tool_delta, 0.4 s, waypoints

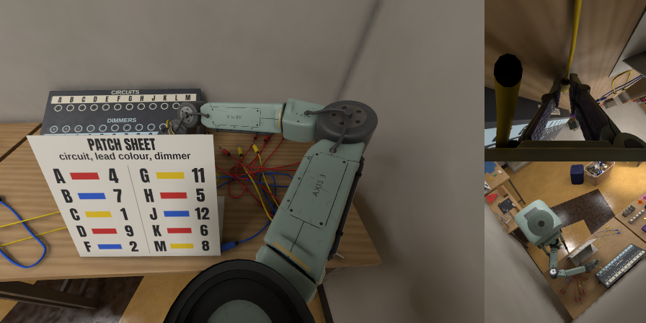R -292 464 421, -67 74 -8, -24 -31 -92, 14. Base. Head -2 47. Camera 1312, 0 73 68, 100 0 0

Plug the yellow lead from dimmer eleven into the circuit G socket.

R451545436498494454486
